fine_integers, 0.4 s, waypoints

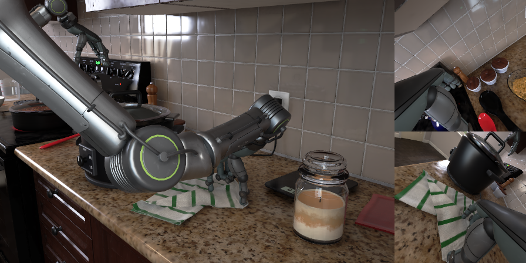R 652 -297 17, 6 -3 -100, -2 100 -3, 60, tips 18 8 148, 18 118 146, 7 52 88, -12 48 79, -26 46 71. L 689 496 307, 0 0 -100, -100 0 0, 114, tips 18 13 147, 25 -124 148, 5 -124 149, -15 -125 145, -33 -123 122. Camera 37 -846 403, 66 71 -26, 73 -68 0
65197,-29748,1710,-265,30850,-437,5951,1774,764,14838,1842,11806,14647,749,5183,8849,-1167,4822,7863,-2556,4622,7093,68867,49602,30684,22192,-22204,-15,11420,1788,1258,14701,2509,-12407,14843,479,-12448,14911,-1495,-12527,14466,-3344,-12295,12239

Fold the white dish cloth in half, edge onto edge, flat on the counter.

65249,-31168,1710,-226,30865,-451,7551,1774,-500,14821,1854,12461,14736,746,5178,8798,-1168,4823,7880,-2537,4614,7112,68852,49590,30687,22197,-22216,-10,11420,1788,1258,14702,2509,-12407,14843,479,-12448,14911,-1495,-12527,14466,-3344,-12295,12239
